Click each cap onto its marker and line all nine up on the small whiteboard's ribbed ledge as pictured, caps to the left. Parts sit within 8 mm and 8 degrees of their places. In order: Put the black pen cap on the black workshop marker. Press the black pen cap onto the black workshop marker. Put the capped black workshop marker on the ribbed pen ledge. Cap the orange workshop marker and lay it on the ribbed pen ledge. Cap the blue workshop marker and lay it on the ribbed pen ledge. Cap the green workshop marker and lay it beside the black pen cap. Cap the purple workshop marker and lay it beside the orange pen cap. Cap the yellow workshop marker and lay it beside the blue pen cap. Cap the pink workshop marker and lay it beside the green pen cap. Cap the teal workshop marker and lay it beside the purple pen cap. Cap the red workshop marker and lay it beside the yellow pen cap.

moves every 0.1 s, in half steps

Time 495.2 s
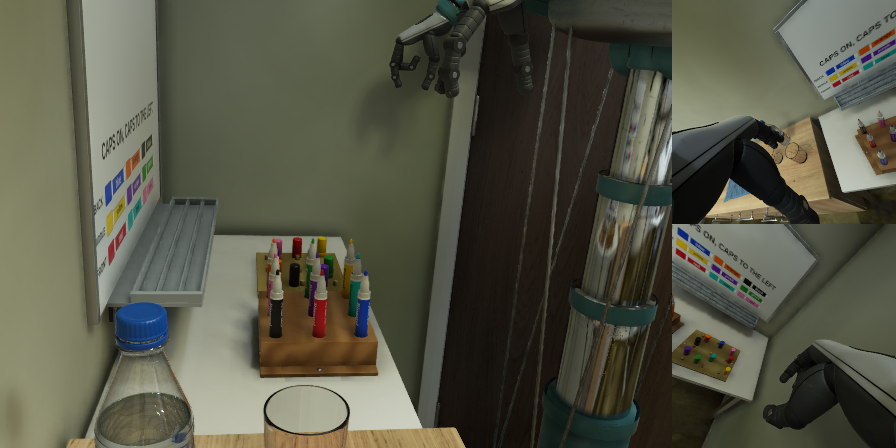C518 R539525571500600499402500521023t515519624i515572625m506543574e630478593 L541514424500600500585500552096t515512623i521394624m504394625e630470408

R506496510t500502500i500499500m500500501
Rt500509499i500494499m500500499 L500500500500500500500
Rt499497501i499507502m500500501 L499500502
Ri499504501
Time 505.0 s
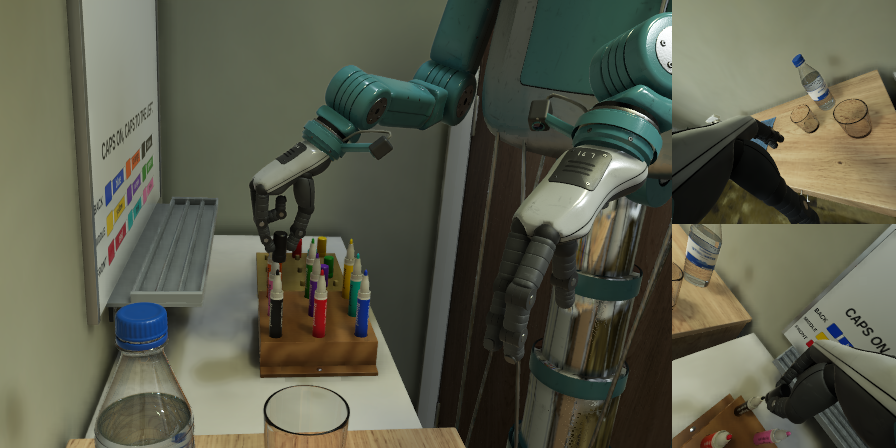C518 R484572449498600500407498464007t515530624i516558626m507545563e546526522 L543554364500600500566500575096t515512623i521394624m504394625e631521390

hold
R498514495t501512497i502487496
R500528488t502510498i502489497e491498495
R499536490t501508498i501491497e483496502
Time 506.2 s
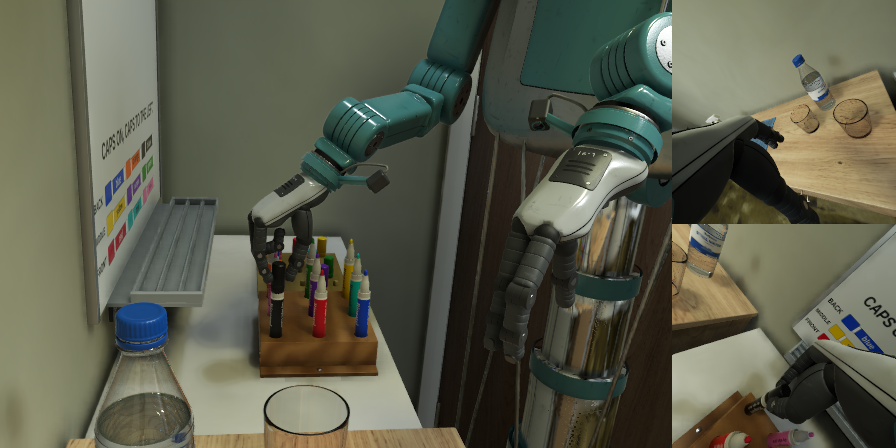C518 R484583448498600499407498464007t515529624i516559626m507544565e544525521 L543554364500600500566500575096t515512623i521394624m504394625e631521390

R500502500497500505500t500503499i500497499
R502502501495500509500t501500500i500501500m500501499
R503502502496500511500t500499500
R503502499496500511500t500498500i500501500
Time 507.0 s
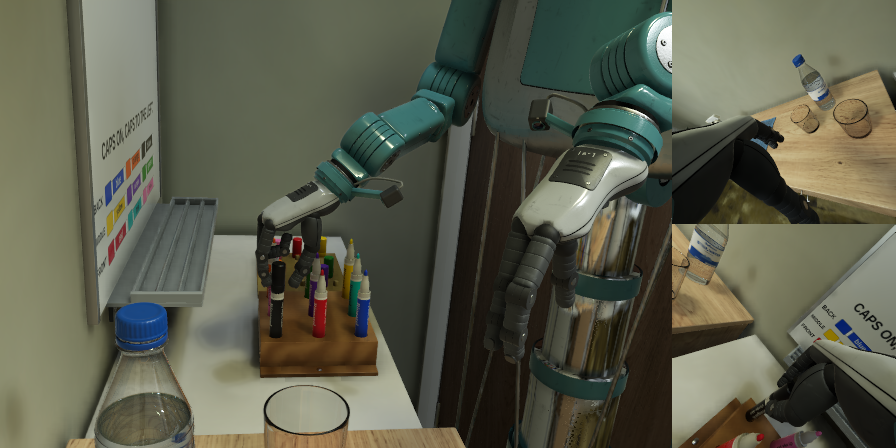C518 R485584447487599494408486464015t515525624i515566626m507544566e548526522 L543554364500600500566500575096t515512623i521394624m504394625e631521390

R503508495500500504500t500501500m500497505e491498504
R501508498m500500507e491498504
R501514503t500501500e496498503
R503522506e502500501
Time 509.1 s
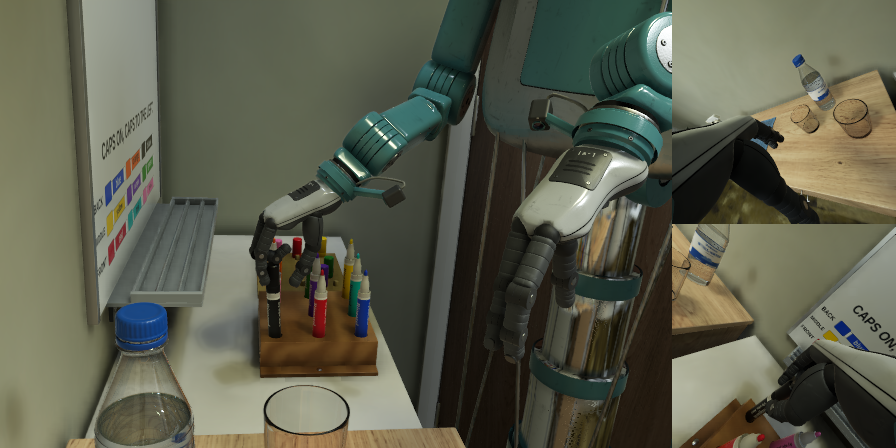C518 R485583447487599495408486464016t515526624i516568626m506545582e546526523 L543554364500600500566500575096t515512623i521394624m504394625e631521390

R492494510505500482500m500500496
R494498510505500482500m500499494
R493500508505500487500m500498494
hold
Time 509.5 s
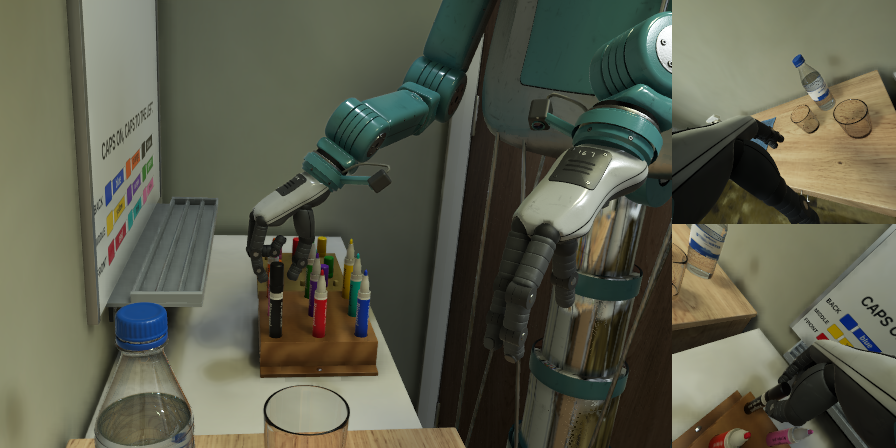C518 R484583449498600499407498464015t515526624i516568626m506544576e542525523 L543554364500600500566500575096t515512623i521394624m504394625e631521390

hold
Rm500500499
hold
hold
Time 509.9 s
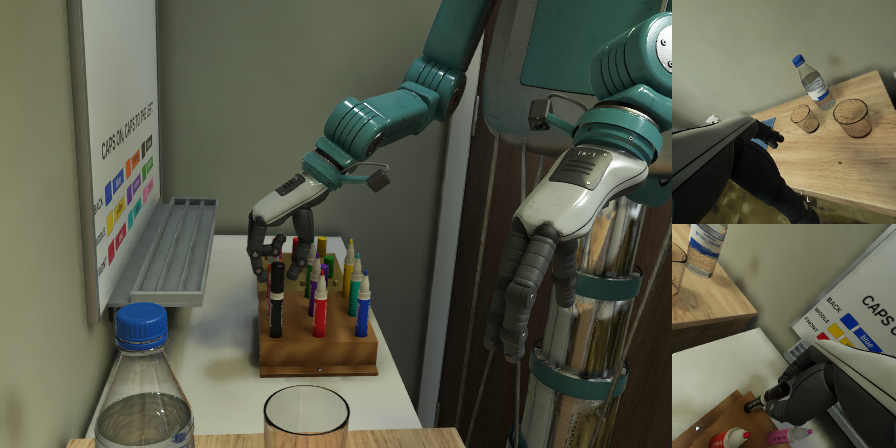C518 R484583449498600499407498464015t515526624i516568626m506544575e542525523 L543554364500600500566500575096t515512623i521394624m504394625e631521390

hold
Rt500505500i500494500
hold
Rt500505500i500493500
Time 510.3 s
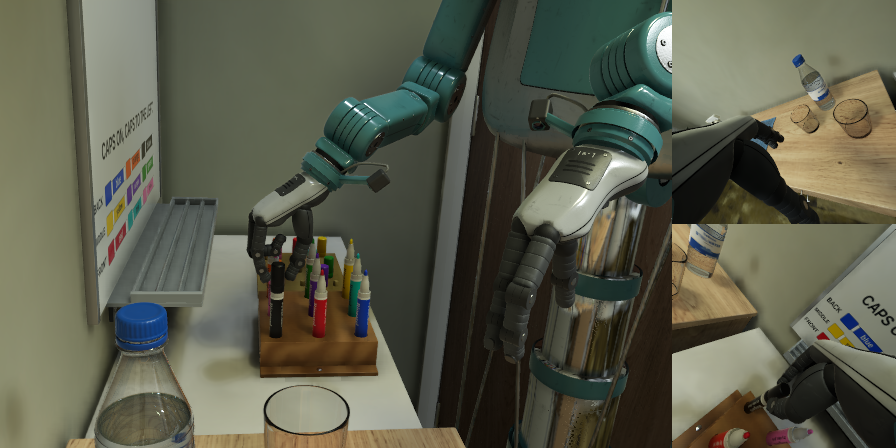C518 R484583449498600499407498464009t515530624i516563626m506544574e542525523 L543554364500600500566500575096t515512623i521394624m504394625e631521390

Rt500504500i500493500
Rt500501500i500496499
Rt500507498i501492497m500500498
Rt501514496i502487495m500500497
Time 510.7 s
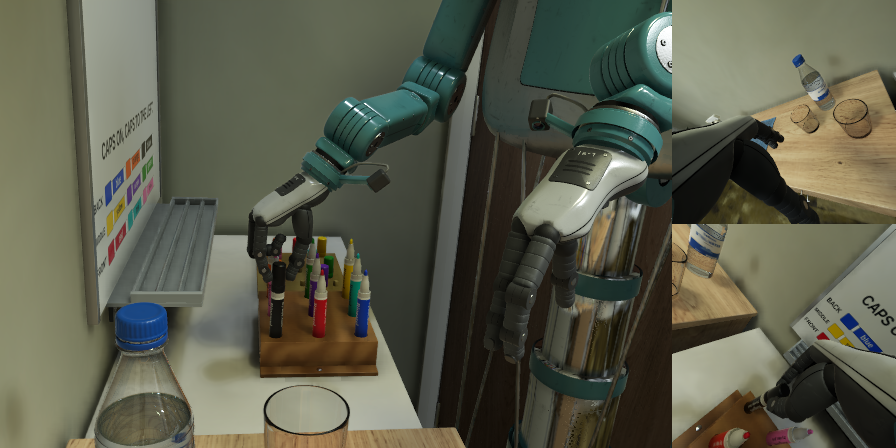C518 R484583449498600499407498464007t515530625i516560626m506544574e542525523 L543554364500600500566500575096t515512623i521394624m504394625e631521390

Rt502517494i503485494m500500497
Rt502517495i503485495m500500497
Rm500500497
Rm500500497
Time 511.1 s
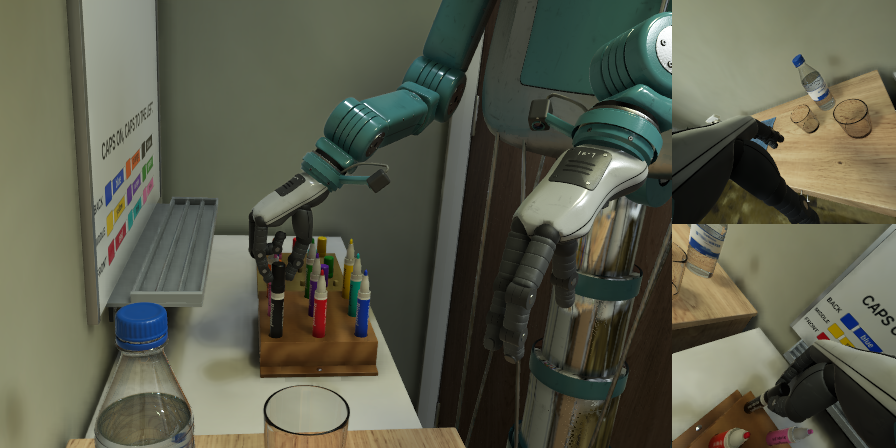C518 R484583449498600499407498464005t515532624i517560626m506544570e542525523 L543554364500600500566500575096t515512623i521394624m504394625e631521390

Rm500500497
hold
R500496500i501484494m500500497
R500474500
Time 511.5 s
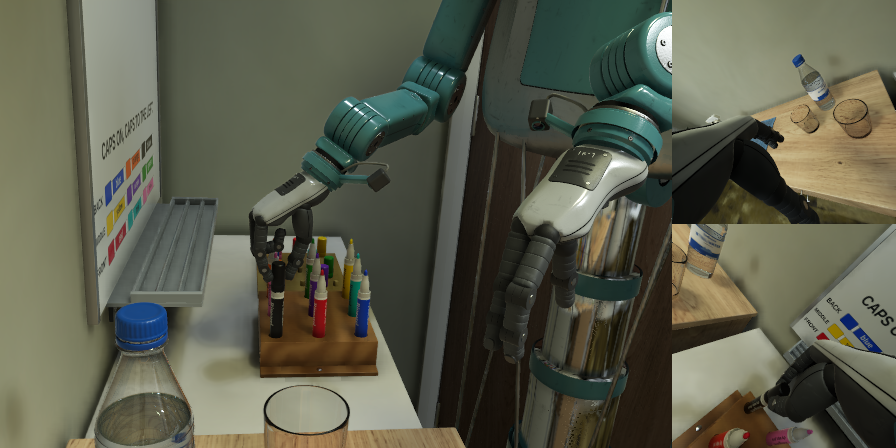C518 R484582449498600499407498464005t515531624i516560626m506544566e542525523 L543554364500600500566500575096t515512623i521394624m504394625e631521390

R500448500m500500497
R502420501e484494512
R502404501t503516495m500501498
R499396502
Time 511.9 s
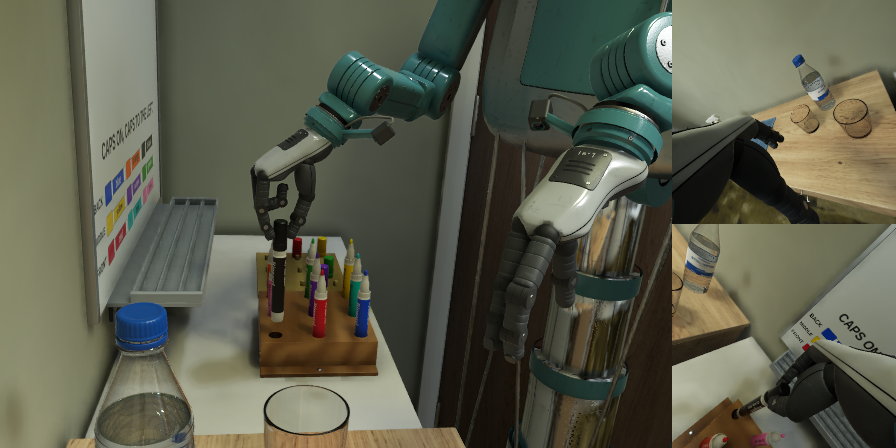C518 R484565449498600498407498464006t515531624i516560626m506545564e539524525 L543554364500600500566500575096t515512623i521394624m504394625e631521390

R495396504502500501500
R485414526507504504500
R471440552511508509500
R458472573516510513500
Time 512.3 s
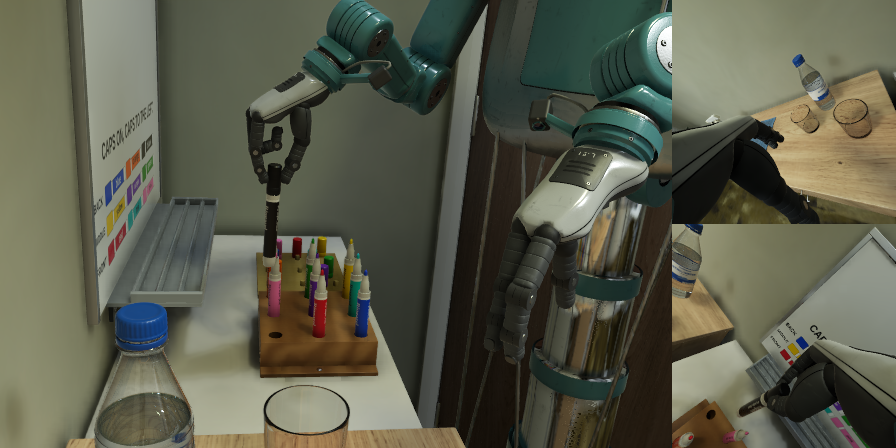C518 R480549456493600504406495467006t516531624i516560626m506545563e535522527 L543554364500600500566500575096t515512623i521394624m504394625e631521390

R452496583516512516500
R450506587518512517500e491484554
R449508588518512517500
R449508588518512517500
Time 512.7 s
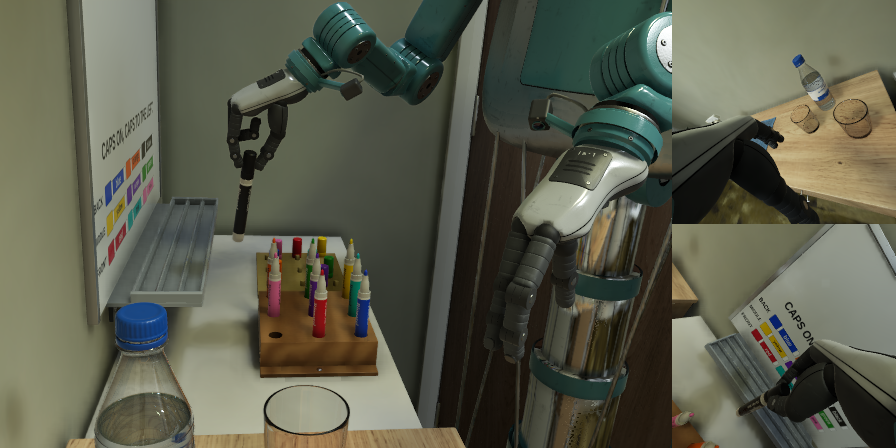C518 R469550475483597517404488474006t516531624i516560626m506545563e533519537 L543554364500600500566500575096t515512623i521394624m504394625e631521390

R449510588518512517500
R450510587518512517500
R450510587517512519500
R450512587517512519500e497480539
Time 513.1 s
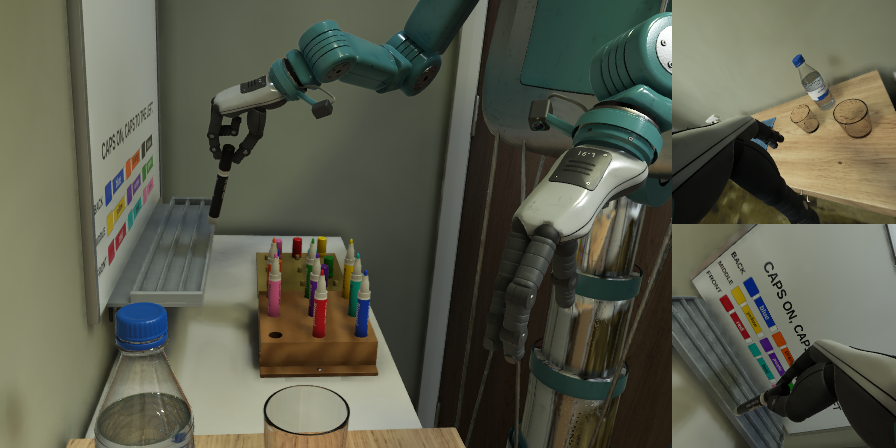C518 R459551491474592529404480479006t516531624i516560626m506545563e533516546 L543554364500600500566500575096t515512623i521394624m504394625e631521390

R449512588518512517500
R450514587518512517500
R450518587518512517500
R452520583518510517500
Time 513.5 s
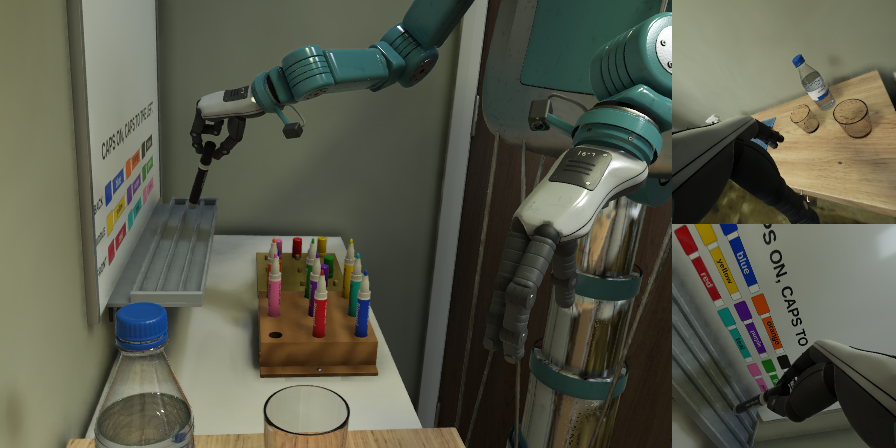C518 R447555513466583545406469485006t516531624i516560626m506545563e532512551 L543554364500600500566500575096t515512623i521394624m504394625e631521390

R454520580516510516500
R463518562513508514500e493494505
R474512543510506510500
R486506522
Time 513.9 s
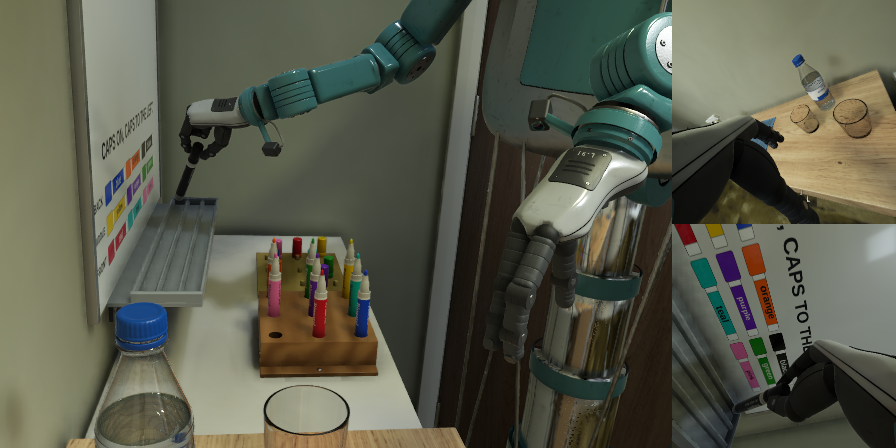C518 R440558525462575554408463487006t516531624i516560625m506545563e531511553 L543554364500600500566500575096t515512623i521394624m504394625e631521390

R496502507
hold
hold
hold
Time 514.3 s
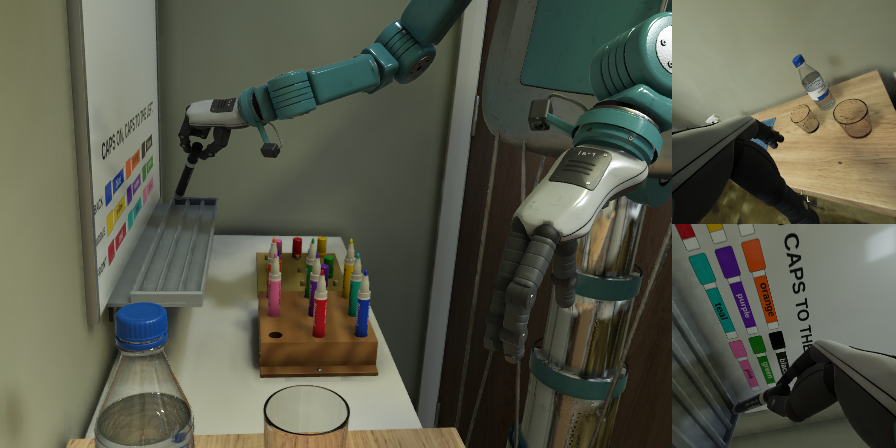C518 R440558525461575554408462487006t516531624i516560625m506545563e531511553 L543554364500600500566500575096t515512623i521394624m504394625e631521390

R497526494497500498500t501515495i503485495m500500499
R492552486492498493500t501514496i502487496
R482566470484496487500t501513496
R471564457480494482500t501512497i501488496
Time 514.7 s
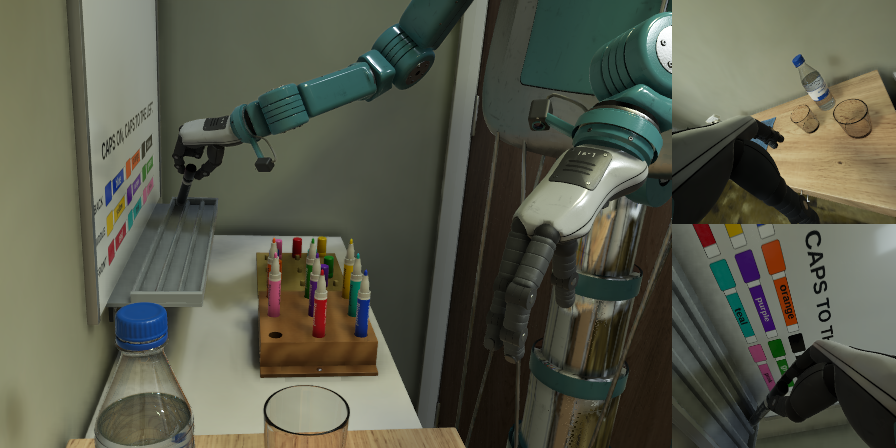C518 R437568521466581547406467488006t515532624i515560626m506545563e530513548 L543554364500600500566500575096t515512623i521394624m504394625e631521390

R469568458480492482500i502488496
R471570470482492483500t502511497
R478560486484496487500
R487540495487498490500
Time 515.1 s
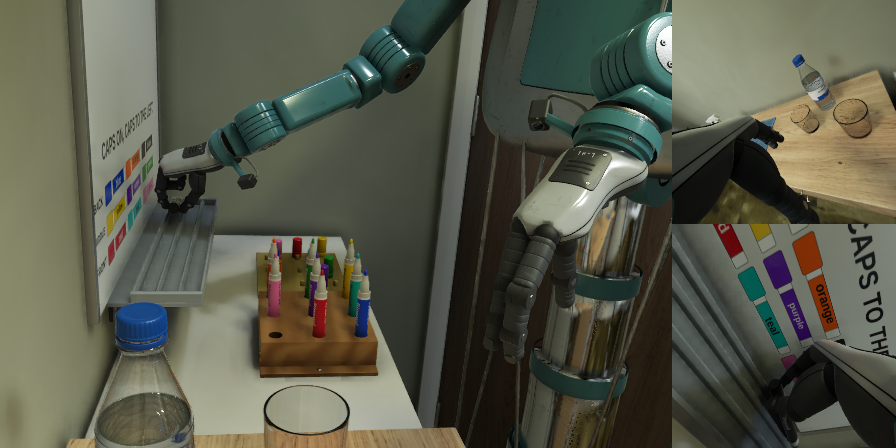C518 R432582515473589536404476488006t515531624i516560626m506545563e524514538 L543554364500600500566500575096t515512623i521394624m504394625e631521390

R496520500
R500508500i502489497
R500500500500498500500
hold
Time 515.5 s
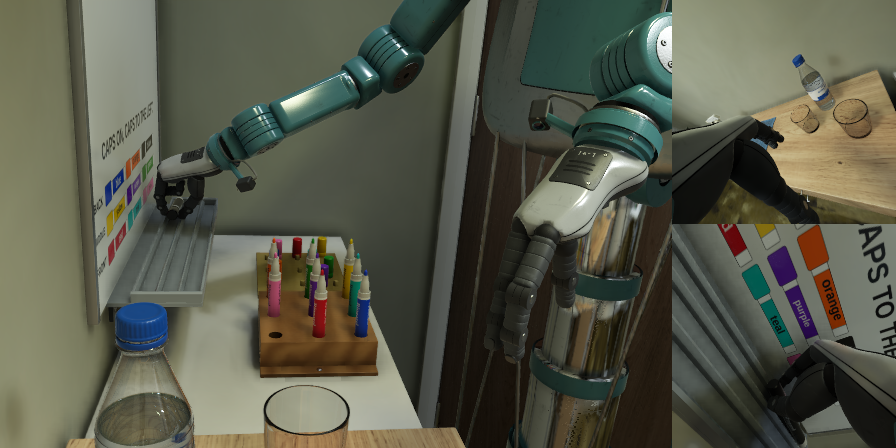C518 R432583515474590535403477487006t515531624i516560626m506545563e524514537 L543554364500600500566500575096t515512623i521394624m504394625e631521390

hold
hold
R500500500496500500500t501505498i501494498
R500500500494500499500t499500500i500499500
R499500502t500499500i500501500
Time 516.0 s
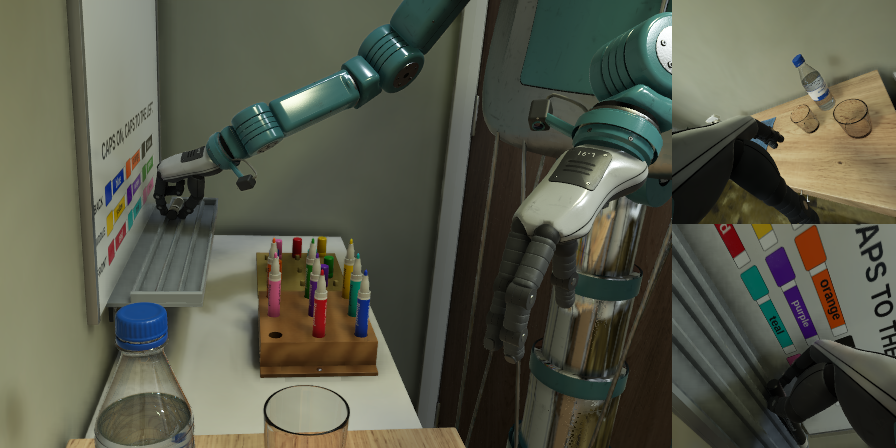C518 R432583514474591532403478487007t515530624i516561626m506545563e524514538 L543554364500600500566500575096t515512623i521394624m504394625e631521390

R499500502496498500500t500499500i500502500
R499498502t501498500i500502500
R502496501t500497500i499503500
R502488501496500500500t500492500i499509499m500499504
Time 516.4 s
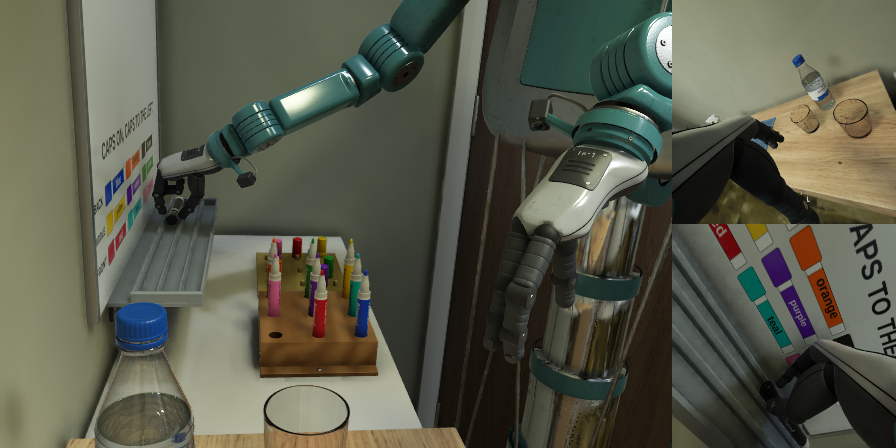C518 R432583515474592530404477487011t515528624i516563626m506545563e524513539 L543554364500600500566500575096t515512623i521394624m504394625e631521390

R506476501492500498500t500492500i500510499
R517456503t500495500i500507499m500499508e508484548
R536448506496500495500m500499507
R562462507492500493500m500500506
